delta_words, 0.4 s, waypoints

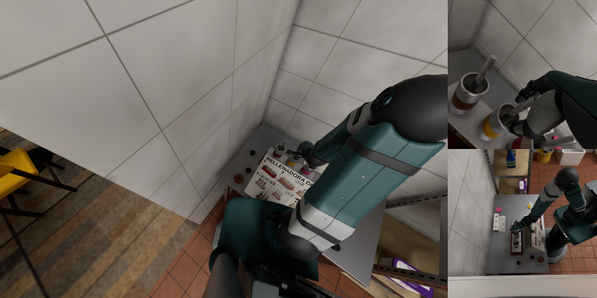R 398 699 378, 2 100 7, 53 -7 85, 33, tips 15 23 124, 24 71 125, 6 71 125. Base. Camera 931, 0 86 51, 100 0 0

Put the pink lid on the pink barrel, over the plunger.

R right 9 up 77 near 1 cw 1 open 45t500477500i500522500m500522500 B500500500
